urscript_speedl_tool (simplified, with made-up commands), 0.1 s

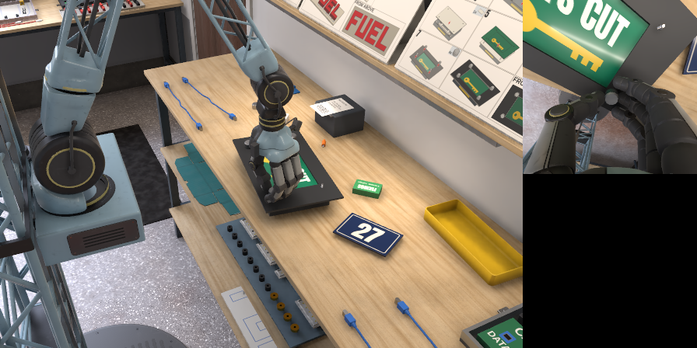R 14 791 1072, 0 100 0, 71 0 -70, 20, tips 0 -20 175, 30 14 176, 0 23 178, -30 15 176. Camera 869, -1 57 82, 100 2 0

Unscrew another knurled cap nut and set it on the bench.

speedl(in_tool([-0.003, 0.002, -0.002, -0.02, -0.01, -1.81]), a=5)
rq_move(246)
set_thumb([0.000, 0.000, 0.000])
set_index([0.000, 0.000, 0.000])
set_middle([0.000, 0.000, 0.000])
set_ring([0.000, 0.000, 0.000])
